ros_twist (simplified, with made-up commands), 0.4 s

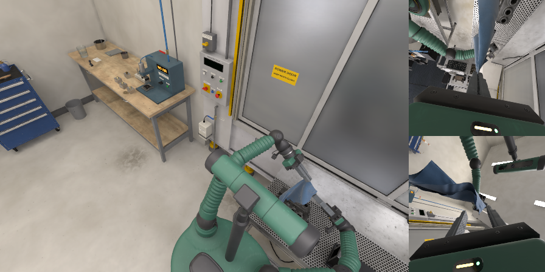R 514 -193 426, -22 75 62, -61 -60 51, 54. L 486 -97 560, 0 -83 -56, 100 0 0, 2. Base. Camera -260 -112 1442, 50 48 -72, 69 -72 -1

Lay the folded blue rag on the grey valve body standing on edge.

right_twist: {linear: {x: 0.007, y: 0.024, z: 0.018}, angular: {x: -0.40, y: 1.14, z: 1.26}}
right_gripper: {position: 0.054}
left_twist: {linear: {x: 0.000, y: 0.000, z: 0.000}, angular: {x: 0.00, y: 0.00, z: 0.00}}
left_gripper: {position: 0.000}
cmd_vel: {linear: {x: 0.000, y: 0.000}, angular: {z: 0.000}}
